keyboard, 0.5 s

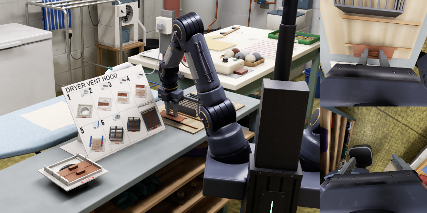R 791 576 1814, 0 100 0, 99 0 -17, 110. L 68 780 1820, 9 99 10, 76 0 -65, 31. Base. Camera 1690, 1 38 92, 100 -2 0

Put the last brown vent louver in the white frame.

R> d1 s1 L> d14 r84 s89 k2 q15 j1 x30
